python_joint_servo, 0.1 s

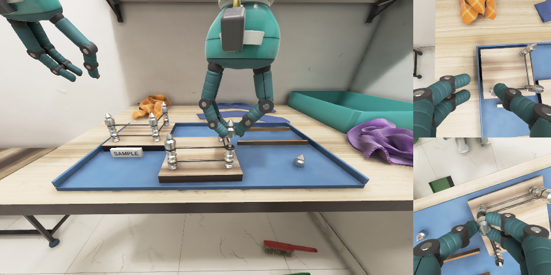R joints 105 48 -74 116 -89 87 -164, 404 -46 113, 1 1 -100, 26 96 1, 8, tips 0 -13 145, 12 12 146, -12 13 147. L joints 92 87 -60 122 -101 74 -35, 521 260 192, 45 -5 -89, -11 -99 0, 29, tips 0 24 145, 12 -23 147, -12 -23 147. Torso joints 422. Base. Head -1 28. Camera 193 -1 202, 89 -1 -46, -1 -100 0
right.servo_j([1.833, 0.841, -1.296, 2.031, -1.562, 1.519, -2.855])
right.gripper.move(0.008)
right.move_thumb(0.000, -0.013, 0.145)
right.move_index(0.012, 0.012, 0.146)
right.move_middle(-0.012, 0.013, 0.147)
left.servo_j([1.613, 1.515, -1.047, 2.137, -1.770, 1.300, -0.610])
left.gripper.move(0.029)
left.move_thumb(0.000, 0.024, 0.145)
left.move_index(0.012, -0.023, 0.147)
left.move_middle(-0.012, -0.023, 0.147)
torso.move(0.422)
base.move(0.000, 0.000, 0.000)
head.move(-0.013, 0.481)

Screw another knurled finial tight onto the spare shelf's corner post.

right.servo_j([1.823, 0.846, -1.305, 2.054, -1.596, 1.507, -2.838])
right.gripper.move(0.000)
right.move_thumb(0.000, -0.001, 0.140)
right.move_index(0.012, 0.003, 0.143)
right.move_middle(-0.012, 0.003, 0.143)
left.move_thumb(0.000, 0.023, 0.146)
left.move_index(0.012, -0.023, 0.146)
head.move(-0.012, 0.479)
